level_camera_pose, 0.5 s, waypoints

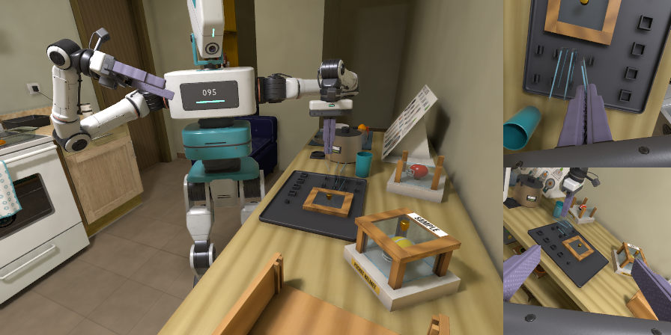R -238 74 742, 92 39 2, 16 -33 -93, 128. L 246 315 858, -1 100 -8, -100 0 9, 2. Base. Camera 446, -2 39 92, 100 6 0
R440519436592539502516467407128 L561579465499600492400500509002 B500500500

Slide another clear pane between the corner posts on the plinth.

L583564462498600493404500528000
